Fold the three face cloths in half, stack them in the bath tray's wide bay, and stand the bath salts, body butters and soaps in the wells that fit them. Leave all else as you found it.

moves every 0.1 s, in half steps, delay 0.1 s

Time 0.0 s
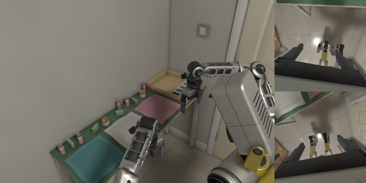C534 R560654446500600500581500559110e631611453 L503674382500600500581500559110e480631314

hold
E490500
E466502
E432503
E401505
E382505
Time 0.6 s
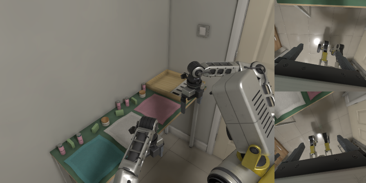C534 R560654446500600500581500559110e631611453 L503674382500600500581500559110e480631314

E380506
E396505
E428503
hold
hold
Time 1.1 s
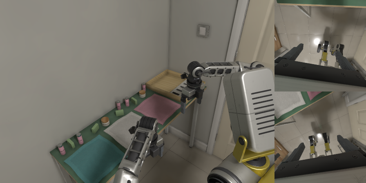C534 R560654446500600500581500559110e631611453 L503674382500600500581500559110e480631314

hold
hold
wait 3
E511509
E536530
E569559
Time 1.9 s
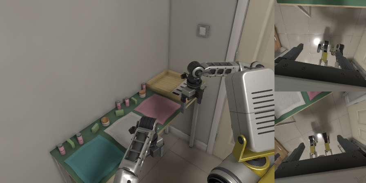C534 R560654446500600500581500559110e631611453 L503674382500600500581500559110e480631314

E598583
E613596
E608591
E583570
hold
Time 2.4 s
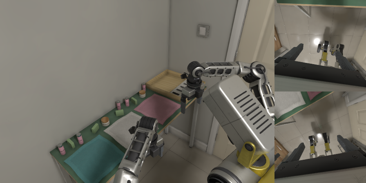C534 R560654446500600500581500559110e631611453 L503674382500600500581500559110e480631314

hold
hold
hold
hold
hold
hold
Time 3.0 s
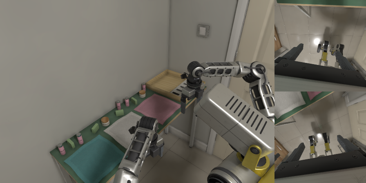C534 R560654446500600500581500559110e631611453 L503674382500600500581500559110e480631314

B501500498
B505500490
B511500478
B518499464
L500500503 B524499452
R503500503 B529499441
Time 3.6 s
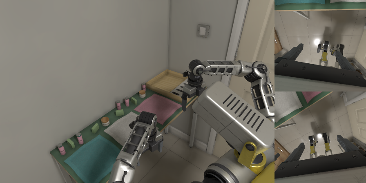C534 R565654453500600500585500552110e637611455 L503674394500600500585500552110e473631332

B533498433
B536497428
L502500501 B537497425
B537498425
B536498427
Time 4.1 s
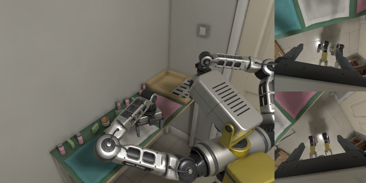C534 R581654473500600500595500531110e651611458 L507674430500600500595500531110e464631373

B534498431
B531498437
L500500500 B527498446
B521499458
B515500470
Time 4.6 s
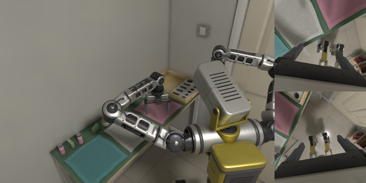C534 R603654490500600500600500507110e666611457 L520674466500600500600500507110e465631421

R499500498 L499500498 B508500483
R496500499 L498500498 B503500497
B504500511
B510500524
L498500502 B518500537
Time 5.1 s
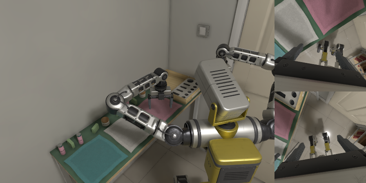C534 R607654493500600500600500502110e669611459 L523674474500600500600500502110e466631432

B523501548
R498500501 L498500499 B528502557
B531502565
B534502571
B536502575
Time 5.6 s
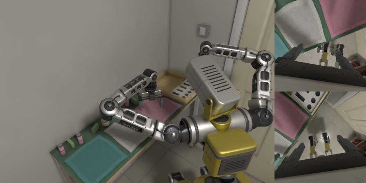C534 R586654508500600500598500521110e654611486 L508674473500600500598500521110e460631421

B536503576
L498502499 B535503575
B534502572
B531502567
B528502559
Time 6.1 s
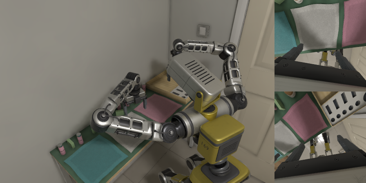C534 R552654523500600500588500547110e623611520 L486674467500600500588500547110e454631403

B523501550
L501498501 B518500539
B512500526
B506500513
R503500500 L501500502
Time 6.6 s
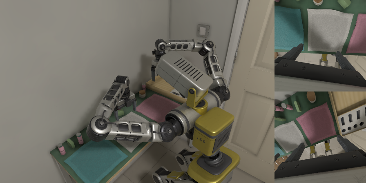C534 R529654527500600500579500562110e600611536 L474674461500600500579500562110e454631392

hold
hold
hold
hold
E495490
E483466
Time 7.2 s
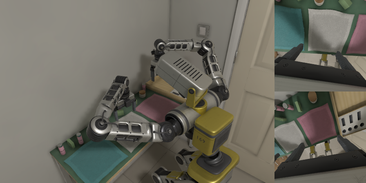C534 R529654527500600500578500562110e599611536 L474674461500600500578500562110e454631392

E469437
E460419
E461422
E472445
hold
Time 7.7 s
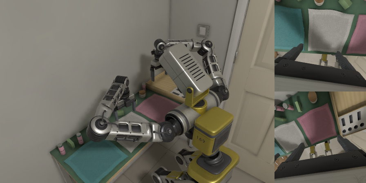C534 R529654527500600500578500562110e599611536 L474674461500600500578500562110e454631392

hold
hold
hold
hold
hold
R503508502500506500500 L507506508500506500500
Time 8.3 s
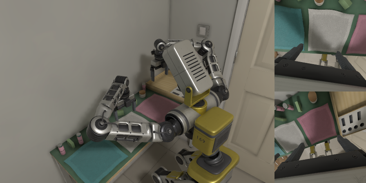C534 R529654527500600500578500562110e599611536 L474674461500600500578500562110e454631392

R503518505500514500495 L513510516500514500495
R505522507500518500500 L517512521500518500500
R505524507500518500496 L515514522500518500494
R507524508500518500500 L517516524500520500500
R507526508500520500496 L519516525500522500496
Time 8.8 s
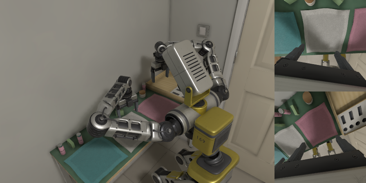C534 R530659528500600500586500551101e601612537 L478677465500600500586500551101e453630397

R505530509500524500500 L520518529500524500500
R507534511500526500495 L524520531500524500495
R509536512500528500500 L527522534500528500500
R511538511500532500494e513502503 L527524537501532498494e502490545
R510542513500534500500 L527526539501534498500
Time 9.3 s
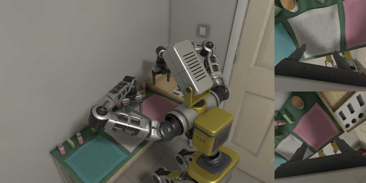C534 R532668531500600500596500529086e603614539 L484682474500600500596500528086e453628407

R509544512500534500494 L531526542500534500494
R510546513500536500500 L532526543500536500500
R512546514500536500494 L534528544502536501494
R512546514500536500500 L534530544502536501500
R510546513500538500494e508506503 L534530544501538498494
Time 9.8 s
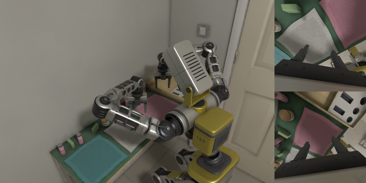C534 R535680535500600500600500496074e606616541 L492690485500600500600500496074e454627423

R510546513500538500500e506504502 L532528543501536498500
R510544513500534500495 L532526540500534500495
R510542513500532500500 L530526539500534500500
R510540513502532501496 L529526538500532500496e516510548
R510536510500530500500 L526522535500530500500e518504542
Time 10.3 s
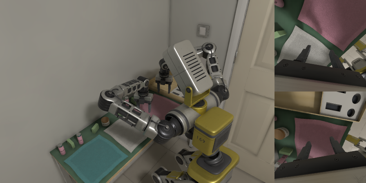C534 R537692538500600500593500463059e607619543 L501697496500600500593500463059e457630439

R508534509500528500496e503516510 L524520531500528500496
R507532511500524500500e504518511 L522520527500524500500
R505528509500522500500e506520512 L520518526501522498500
R505526507500520500500e506522512 L519514525503520500500
R505524507500518500495e504520511 L515514522502518501495
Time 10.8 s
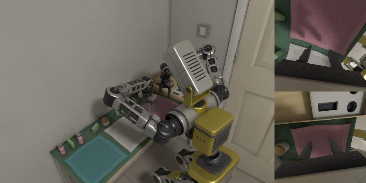C534 R539701541500600500581500442055e608623545 L507703504500600500581500442055e462633449

R505520507500516500500e504514508 L515514520500516500500
R505518507500514500500 L514512518500514500500
R503512502500510500500 L509506512500510500500
hold
hold
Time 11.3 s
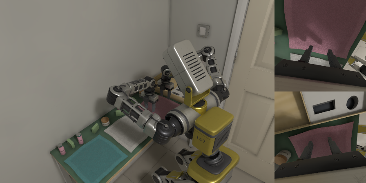C534 R541705542500600500573500432050e608626547 L510705509500600500574500432050e465635455

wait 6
R500502500 L500502500
R500506500 L500506500
R500512500 L500512500
R500514500e498514506 L500514500
R500518500e503522510 L501518498
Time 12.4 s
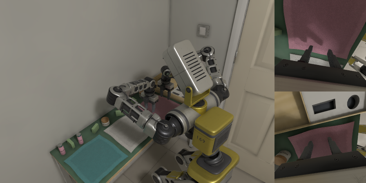C534 R540707542500600500574500432050e608627547 L510707509500600500574500432050e465636455

R500522500e500522510 L501522498
R500524500e497516508 L500524500
R500522500 L500522500
R502520501 L500520500
R500516500 L500516500
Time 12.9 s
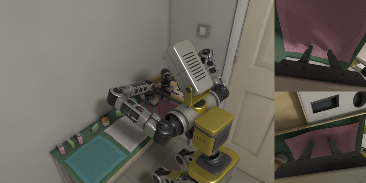C534 R540712542500600500574500432050e607632549 L510712509500600500574500432050e465638456

R500512500 L500512500
R500506500 L500508500
R500504500
hold
hold
R500504500500500500495 L500504500500500500494
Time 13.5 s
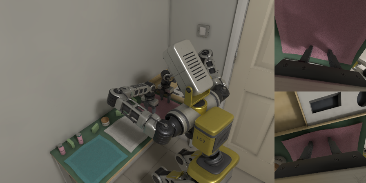C534 R540714542500600500574500432050e607633550 L510714509500600500574500432050e465640457

hold
hold
hold
R500504500500500500493 L500504500500500500494
hold
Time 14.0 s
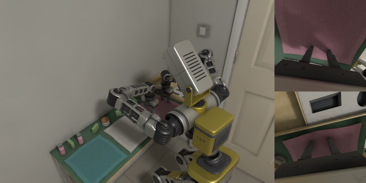C534 R540714542500600500574500432040e607633550 L510714509500600500574500432041e465640457

hold
hold
R500504500498500499494 L497504500500498500494
hold
R500504500500500500500
hold
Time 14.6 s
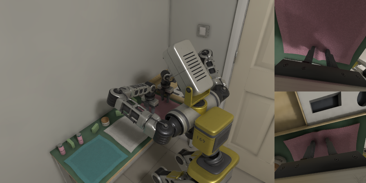C534 R540714542500600500574500432035e607633550 L511714509500600500574500433035e464640456

R500502500500500500494 L497504500500500500494
hold
hold
hold
R500504500500500500494 L498504499499500502494
hold
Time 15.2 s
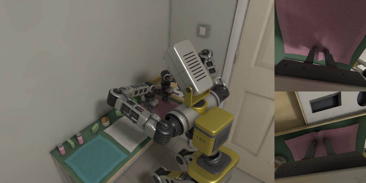C534 R540714542500600500574500432030e607633550 L510714509500600501574500432030e464640456

hold
hold
R502504501498500499495 L500504500498500499494
hold
hold
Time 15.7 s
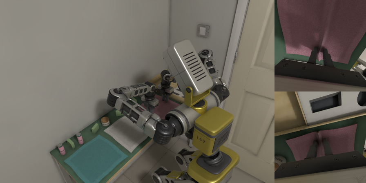C534 R540714542500600500574500433021e607633550 L510714509500600500574500432020e465640457

R500504500500500500500
R500504500500500500493 L498504499500500500494
hold
hold
hold
R502504501500500500494 L498504499500500500494
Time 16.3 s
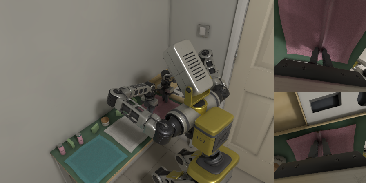C534 R540714542500600500574500433015e607633550 L510714509500600500574500432015e464640456

hold
hold
hold
R502504501500500500495 L498504499499498502495
R502504501500500500495 L498504499499498502495
hold
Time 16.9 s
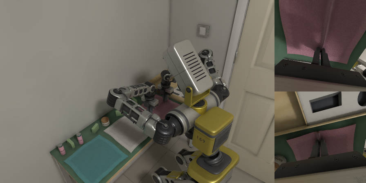C534 R540714542499600500574500433005e607633550 L510714509500600501574500433005e464640456

hold
hold
L500504500498500499490
hold
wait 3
R502498501 L498498499
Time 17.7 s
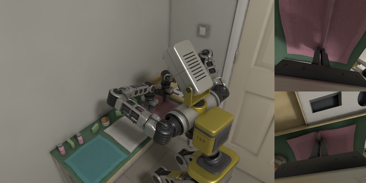C534 R540714542499600500574501433005e607633550 L510714509500600500574500433005e464640456

R502494501 L498494499
R500488500 L500488500
R500482500 L500482500
R500478500 L500478500
R500474500 L500474500
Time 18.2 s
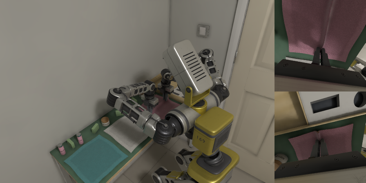C534 R540711542499600500574500433005e608631549 L510711509500600500574500433005e464638456

R502466501 L500466500
R500460500 L499460502
R500456500 L500456500
R500452500500500497500 L500452500e506470489
R500448500 L500448500
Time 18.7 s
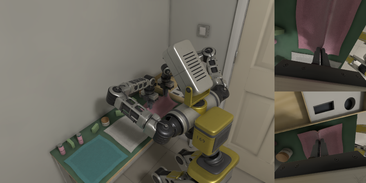C534 R540701542499600500574500432005e610629548 L510701509500600500574500433005e465635454

R500444500e507474488 L500444500
R500444500e508474486 L498442499
R500444500e507478488 L498444499
R500446500 L500448500
R500448500 L499448502
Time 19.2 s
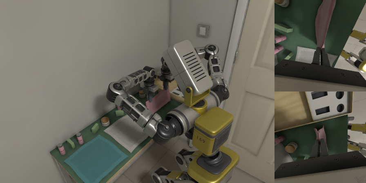C534 R540685542500600500574500433005e612622544 L510685509501600500574500433005e467626451

R500454500 L500454500
R499460502 L500460500
R500466500500500500500 L500466500
R500470500 L500470500
R500476500 L500476500
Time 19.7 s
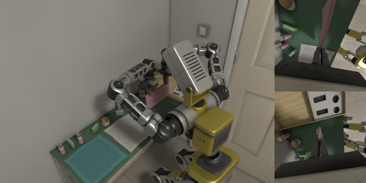C534 R540675542500600500574500433005e612619543 L510675509500600500574500433005e468623450

R500482500 L500482500
R500486500 L500486500
R500490500 L500490500
R500494500 L500494500
hold
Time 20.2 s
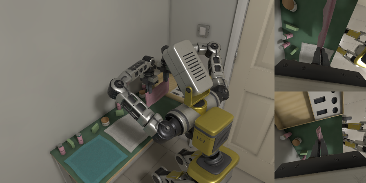C534 R540670542500600500574500433005e612618542 L510670509500600500574500433005e469622450

hold
hold
hold
hold
hold
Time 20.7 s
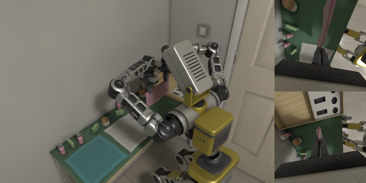C534 R540670542500600500574500433005e612618542 L510670509500600500574500433005e469622450

hold
hold
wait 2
B500500498
B500500490
B500500475
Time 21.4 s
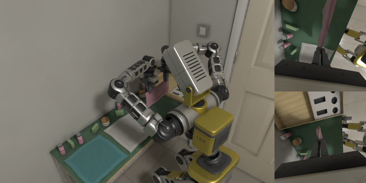C534 R541670542500600500574500432005e613618542 L510670509500600500574500433005e469622450

R503500502500500500490 B500500458
L502500501 B500500445
B500500436
L502500501 B500500432
B500500432
